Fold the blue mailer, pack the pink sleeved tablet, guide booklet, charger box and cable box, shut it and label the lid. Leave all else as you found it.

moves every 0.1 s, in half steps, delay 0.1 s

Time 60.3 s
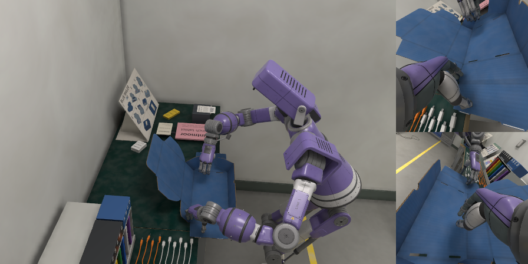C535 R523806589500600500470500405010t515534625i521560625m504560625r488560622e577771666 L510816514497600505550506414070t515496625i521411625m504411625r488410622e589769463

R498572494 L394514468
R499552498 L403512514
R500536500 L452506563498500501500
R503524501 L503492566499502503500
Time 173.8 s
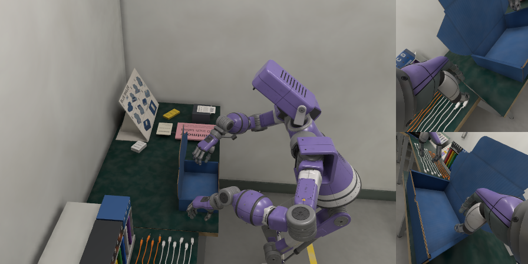C535 R516796599480597484428475436032t515523625i521570625m504571626r487571621e594781670 L513795510492600502588509454035t515478624i521428625m504428625r488428622e593733449

hold
hold
hold
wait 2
Le503514501
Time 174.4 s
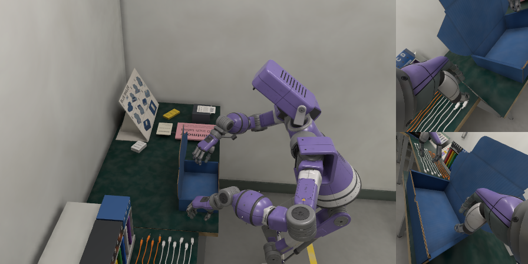C535 R516796599480597484428475436032t515523625i521570625m504571626r487571621e594781670 L513795510492600503588509454035t515478624i521428625m504428625r488428622e593733449

hold
Le506522500
hold
Le504520501
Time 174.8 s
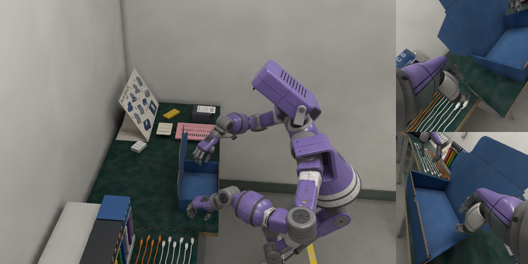C535 R516796599480597484428475436032t515523625i521570625m504571626r487571621e594781670 L513796510492600503588509454035t515478624i521428625m504428625r488428622e594736449

Le506522500
hold
L500500500e503522503
Le505526503
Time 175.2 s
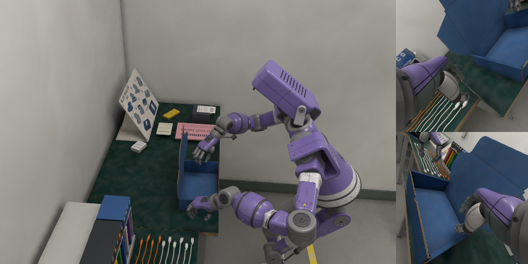C535 R516796599480597484428475436032t515523625i521570625m504571626r487571621e594782670 L513796510492600503588509454035t515478624i521428625m504428625r488428622e595739449

Le507526502
Le504528505
Le508530504
Le506536506
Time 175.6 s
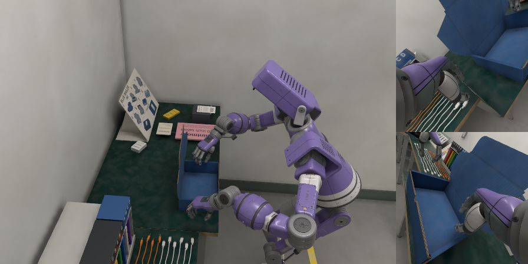C535 R516796599480597484428475436032t515523625i521570625m504571626r487571621e594782670 L513796510492600503588509454035t515478624i521428625m504428625r488428622e596745450

Le505538509
hold
Le501514504
hold
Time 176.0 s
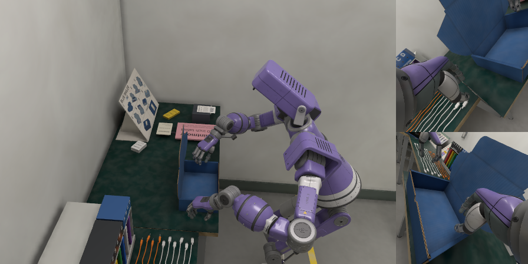C535 R516796599480597484428475436032t515523625i521570625m504571626r487571621e594782670 L513796510492600503588509454035t515478624i521428625m504428625r488428622e597751451

hold
hold
B503500500
B511501499
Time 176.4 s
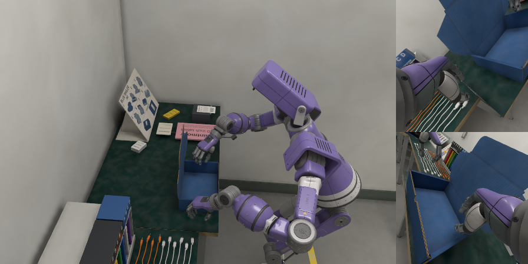C535 R516796599480597484428475436032t515523625i521570625m504571626r487571621e594782670 L513796510492600503588509454035t515478624i521428625m504428625r488428622e597752452

B518502499
B517502499
L497502499
hold
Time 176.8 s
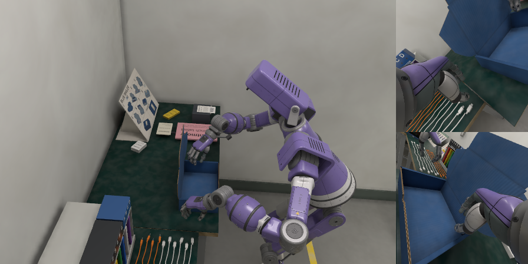C535 R510796599481597484428475436032t515523625i521570625m504571626r487571621e588782670 L506796510492600503588509454035t515478624i521428625m504428625r488428622e591752451

hold
hold
hold
hold
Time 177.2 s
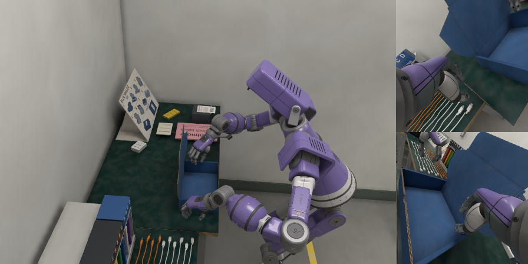C535 R511796599480597484428475436032t515523625i521570625m504571626r487571621e588782670 L507795510492600503588509454035t515478624i521428625m504428625r488428622e591752451

hold
R499498511501504497500t500498500i500502500m500502500r500502500 L515478520503500503500t500498500i500502500m500502500r500502500
R498494526502512495500t500493500i500508500m500507500r500507500 L529456541505500509500t500495499m500501500
R498488549505522490500t500487500i500513500m500512500r500512500 L536446549506500511500t501490498i500505499m500502500
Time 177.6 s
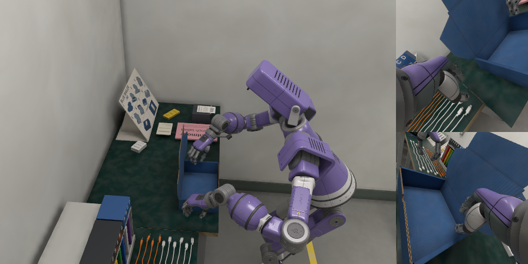C535 R510796600481597484427475437033t515523625i521570625m504571626r487572621e588781670 L508794512491600504588510454035t515478624i521428625m504429625r488428622e591752451

R499486570506532485500t500484500i500516500m500516500r500516500 L533450546507500508500t500499500i500501500m500501500
R496482594509542482500t500486500i500513500m500513500r500513500 L520468529t500503501
R496480607512546479500 L506490511
R490482613511546477500
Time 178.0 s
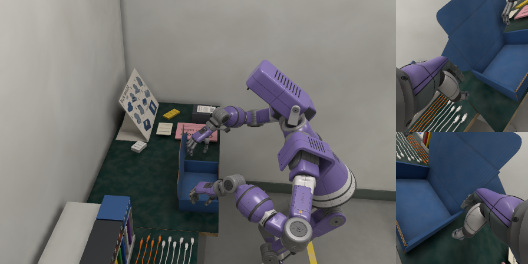C535 R510792617489599494410488457069t515505625i521589625m504589626r487589622e590778674 L514784521485599508587517455029t515475624i521431625m504430625r488430622e592749450

R484490613509542478500r500502500
R474504615507532483500r500501500
R464518612504522488500 L500500500501500502500
R458528612501516489500
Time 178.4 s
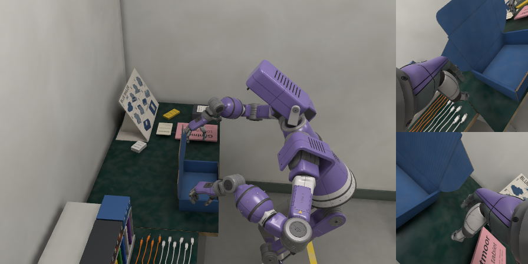C535 R507792641503600500402503483073t515503625i521590625m504590626r487591622e590771680 L514784521485599508587517454031t515476625i521431625m504430625r488430622e592749450

R456530612501514491500
R455530610501514491500
R455528610503514490500
R455528610503514490500
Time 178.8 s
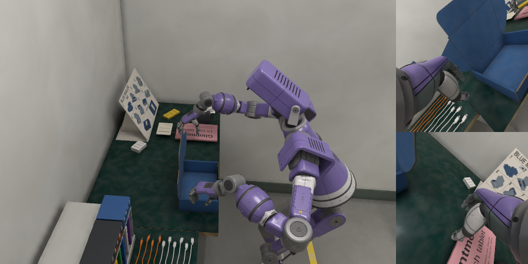C535 R498798665511599499401511493073t515503625i521590625m504590626r487591621e588768681 L514784521484598508587518455031t515476625i521431625m504430625r488430622e592749450

R456528608503514490500
R463526595502512493500
R466522581502512495500
R477516556503508497500
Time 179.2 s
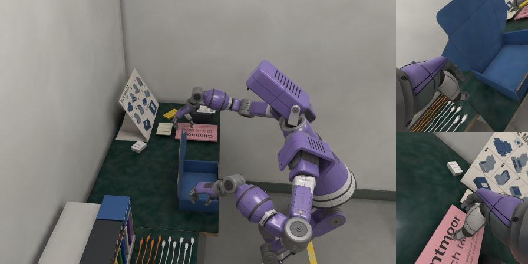C535 R490803687517598498402518503073t515503625i521590625m504590626r487591621e578763678 L514784521484598508587518455031t515476625i521431625m504430625r488430622e592749450

R484510533504504499500
R491504516
hold
R500500500
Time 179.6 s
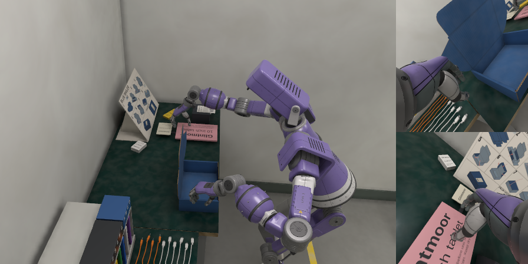C535 R487805693519598499402519506073t515503625i521590625m504590626r487591621e572760675 L514784521484598508587518455031t515476625i521431625m504430625r488430622e592749450

R500502500500500500500
R500500500
R500500500
R500510500
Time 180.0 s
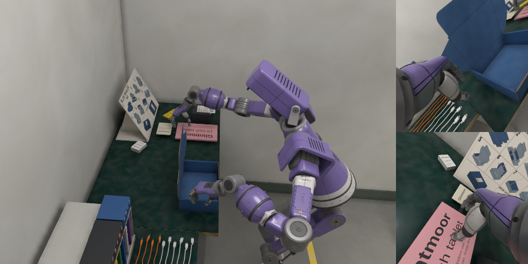C535 R487805693519598499402519506073t515503625i521590625m504590626r487591621e572760675 L514784521484598508587518455031t515476625i521431625m504430625r488430622e592749450

R500524500
R498540501
R501546502
R516536499
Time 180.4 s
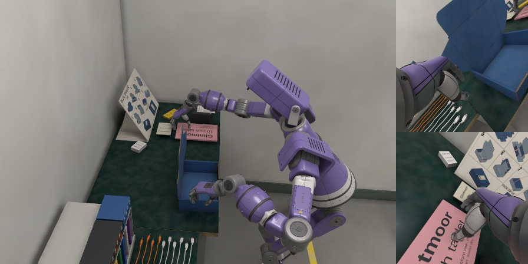C535 R487811693519598499402519506073t515503625i521590625m504590626r487591621e572762674 L514784521484598508587518455031t515476625i521431625m504430625r488430622e592749450

R535520498
R548508498
R552504499m500499499
R544500498
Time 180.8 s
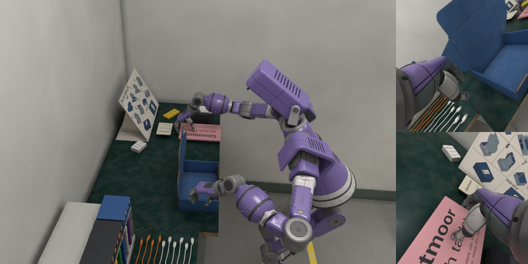C535 R494815693518598499402518506074t515503625i521592625m504592626r487592621e580766677 L514784521484598508587518454031t515476625i521431625m504430625r488430622e592749450

R531500498
R516500499m500498500
Ri500498500
hold
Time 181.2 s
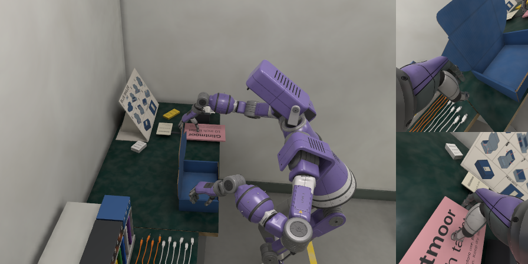C535 R500815692518598499402518506074t515503625i521591625m504591625r487592621e587767681 L514784521484598508587518455031t515476625i521431625m504430625r488430622e592749450

Rm501498500
R498496501t500501499m500499500r500497500
R494482500t500507499r500491500
R487466500501500502500t500511500m500500501r500488500
R492460501502504512500t500513500r500488500
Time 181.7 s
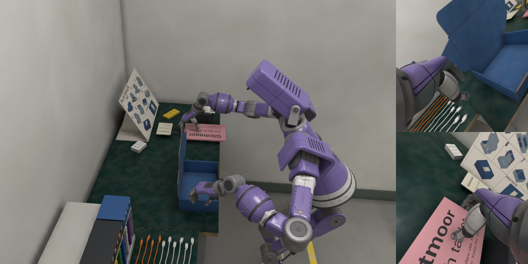C535 R499813693519598499402519506070t515505624i521590625m504590625r487588621e587767681 L514784521484598508587518454031t515476625i521431625m504430625r488430622e592749450

R501464504501510523500t500512500r500489500
R515478507500516532500t500502500i500496500m500498499r500504500e571502529
R524490509498518539500t501514498i500487500m500493499r500506500
R533498510498520543500t500501500i500495500m500496499r500496500
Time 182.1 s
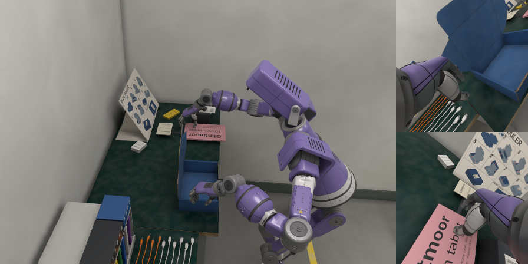C535 R499806693504600499401505513056t515518624i521589625m504590626r487576622e594766684 L514784521484598508587518454031t515476625i521431625m504430625r488430622e592749450

R540498512497520547500t500502500i500494500m500493500r500495500
R549498515500518549500i500495500m500489500r500495500e614532493
R560498520500518549500i500495500m500488500r500497500e614554468
R576500525500518549500i500495500m500495500e619568445
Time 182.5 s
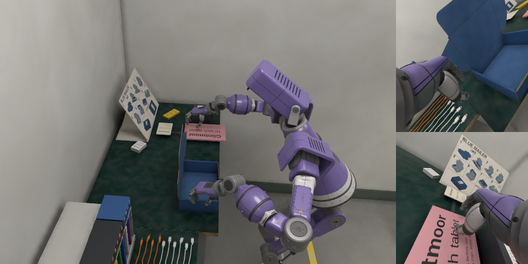C535 R505805696471596500408472526044t515521624i521579625m504581625r487575622e617769687 L514784521484598508587518454031t515476625i521431625m504430625r488430622e592749450

R589500531503518552500i500495500m500496500e620566425
R604502532507516551500t501511498i500493499
R615502528510512549500t500499500i500499500m500499500
R618504517514506546500t500504500i500497500m500498500
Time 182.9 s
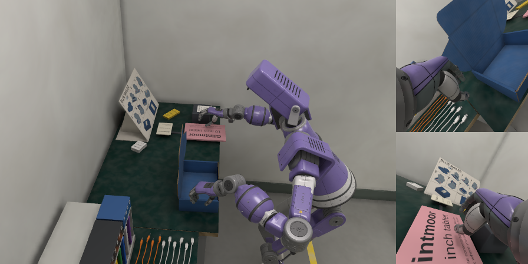C535 R522804701439579507428441535034t515524624i521572625m504573625r487573622e642781673 L514784521484598508587518455031t515476625i521431625m504430625r488430622e592749450

R621506509517500545500t499495501i500501500m500499500
R619508495519494538500
R614512482522490533500i500501500
R602514470520484527500
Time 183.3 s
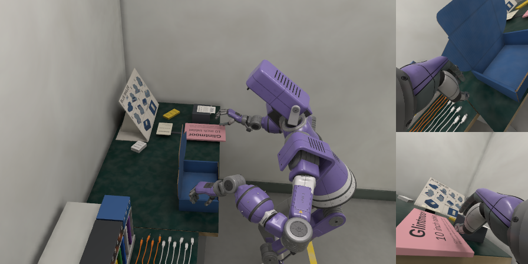C535 R546803703418555514450418527033t515523624i521571625m504572625r487573622e663777664 L514784521484598508587518454031t515476625i521431625m504430625r488430622e592749450

R586518462520480521500
R574522458517478513500
R559524457515480507500
R536518471510486505500
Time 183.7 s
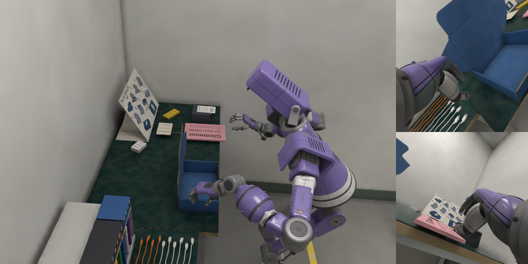C535 R564805695409540510461408508035t515522624i521572625m504572625r487573622e671770661 L514784521484598508587518454031t515476625i521431625m504430625r488430622e592749450

R517510488
R504506499500498500500
hold
hold
